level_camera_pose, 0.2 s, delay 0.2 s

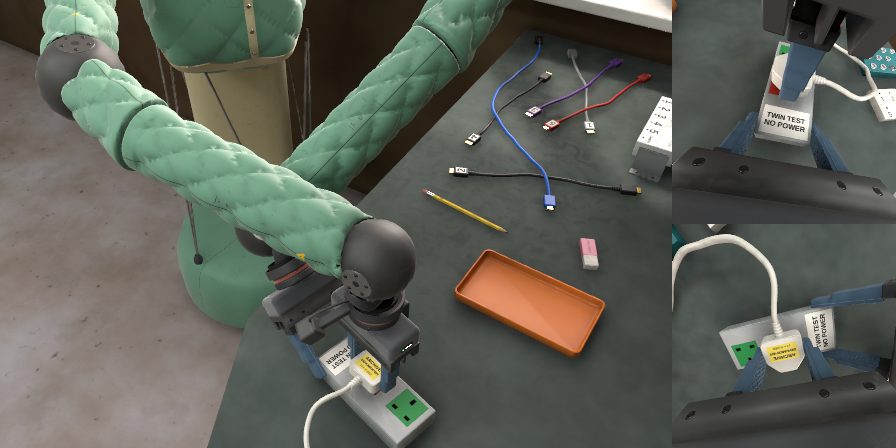R 30 710 463, 0 100 0, -63 0 77, 49. L -14 744 509, 47 70 -54, -76 0 -65, 69. Camera 769, -2 69 72, 100 3 0
R508678366500600500437500577049 L497686377547570446424500435069

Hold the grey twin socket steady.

R508681366500600500437500577039 L497686377547570446424500435059
